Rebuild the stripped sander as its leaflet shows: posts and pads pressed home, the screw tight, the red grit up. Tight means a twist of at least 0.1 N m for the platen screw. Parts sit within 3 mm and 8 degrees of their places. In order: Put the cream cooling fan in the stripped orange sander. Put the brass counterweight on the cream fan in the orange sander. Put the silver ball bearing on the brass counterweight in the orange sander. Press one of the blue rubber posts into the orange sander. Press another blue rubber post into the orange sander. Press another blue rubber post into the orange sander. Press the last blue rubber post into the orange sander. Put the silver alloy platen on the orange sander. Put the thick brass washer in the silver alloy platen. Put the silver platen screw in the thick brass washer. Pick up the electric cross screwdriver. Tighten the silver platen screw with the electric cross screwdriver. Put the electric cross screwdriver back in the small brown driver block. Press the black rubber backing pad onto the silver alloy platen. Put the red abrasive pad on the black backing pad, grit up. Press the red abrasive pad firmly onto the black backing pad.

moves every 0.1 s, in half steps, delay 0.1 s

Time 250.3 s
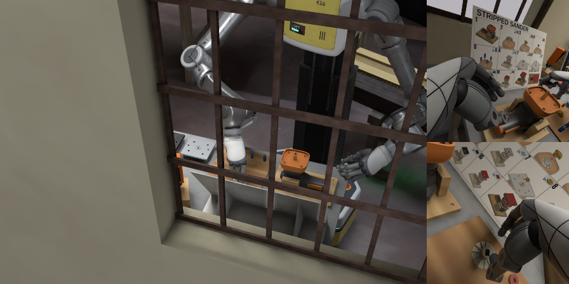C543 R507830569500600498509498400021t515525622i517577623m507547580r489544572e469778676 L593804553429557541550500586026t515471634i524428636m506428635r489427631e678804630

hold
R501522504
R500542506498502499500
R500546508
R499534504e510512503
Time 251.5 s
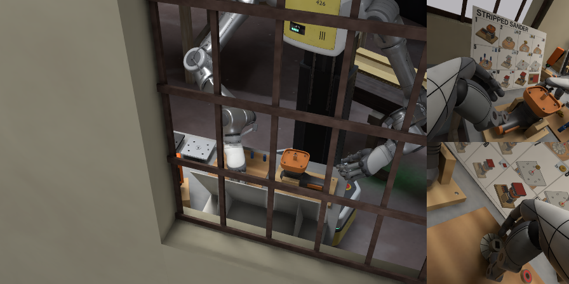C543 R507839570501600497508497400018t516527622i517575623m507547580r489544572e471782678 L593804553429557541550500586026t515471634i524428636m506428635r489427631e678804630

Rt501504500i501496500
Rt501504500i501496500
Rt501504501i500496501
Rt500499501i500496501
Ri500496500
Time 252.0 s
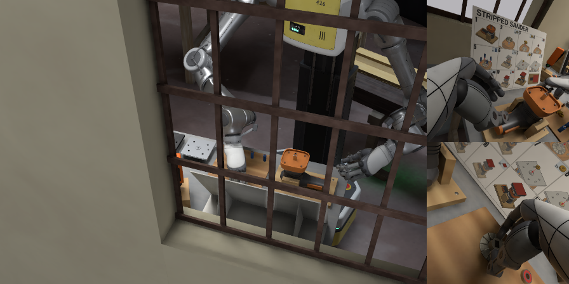C543 R507839570501600497508497400010t517532622i519569623m507547580r489544572e471782678 L593804553429557541550500586026t515471634i524428636m506428635r489427631e678804630

Rt500501500i500499500
Rt500505499i500498499m500500499r500500499
R499500504t501509498i501495498m500500497r500500497
R499494504t501510498i501493497m500500496
R499484502t501508498r500500497
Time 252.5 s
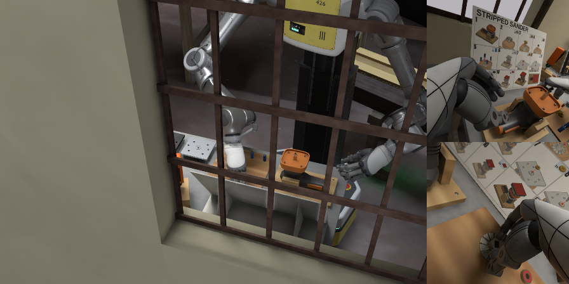C543 R507839570501600497508497400009t517532622i518567624m507547580r489544571e471782678 L593804553429557541550500586026t515471634i524428636m506428635r489427631e678804630

R499466502499496502500t500508498i501492497m500500497r500500497
R499446502499492502500t500508498m500500497r500500497 L501498502
R499420502500482500500t500508498m500500497r500500497
R499398502501474498500t500508498m500500497r500501497
R504388501501466498500
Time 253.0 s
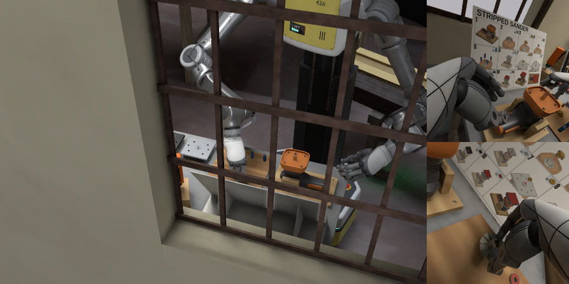C543 R507831570500600497512497401007t517534622i518567624m507547574r489544566e467776677 L594804553429557541550500586026t515471634i524428636m506428635r489427631e678804630

R510388501500464500500t500507498m500500497r500501497e456404474
R532396499500462500500e471412466
R555410498502460499500t500508498m500501497r500501498
R583438494502460499500
R602462494501464498500t500508498m500501498r500501499
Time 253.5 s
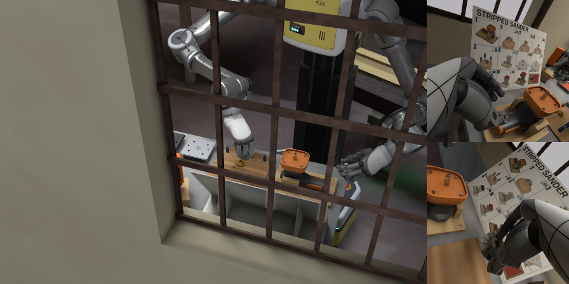C543 R513803569501600497544497410007t517534622i518567624m507547570r489545562e458755670 L593804553429557541550500586026t515471634i524428636m506428635r489427631e678804630

R613484493501468498500t500508498m500501499r500501499
R615496494501470498500t500508498
R613502493501472498500t500508497
R607506493500474500500t500508497
R587502495500480500500t500508498
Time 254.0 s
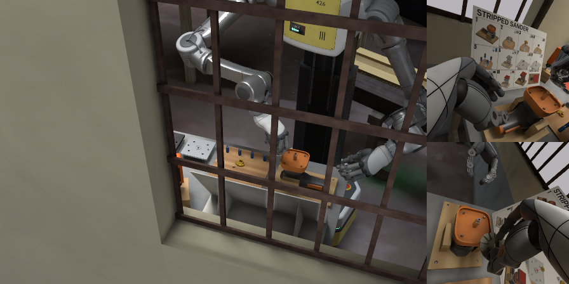C543 R541799567502600498568497427008t517534622i518567624m507549568r489546560e468752655 L594804553429557541550500586026t515471634i524428636m506428635r489427631e678804630

R563502499498486499500t500507498
R533500502499492498500t500507498
R510498503t500507498
Rt500507498
Rt500507498
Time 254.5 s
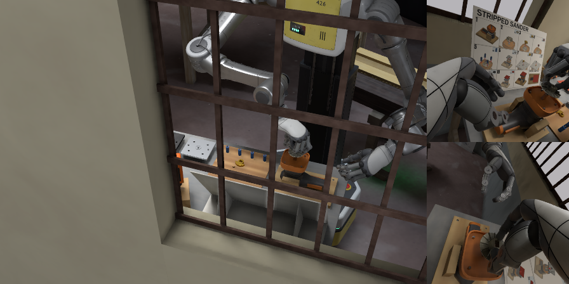C543 R555800566503600499576497435008t517534622i518567624m507549568r489546560e476753649 L594804553429557541550500586026t515471634i524428636m506428635r489427631e678804630

R499500502t500508498
R499506504500496500500t500508498
R496512505502490499500t500507498
R496518505t500507498
R499520504t500508498
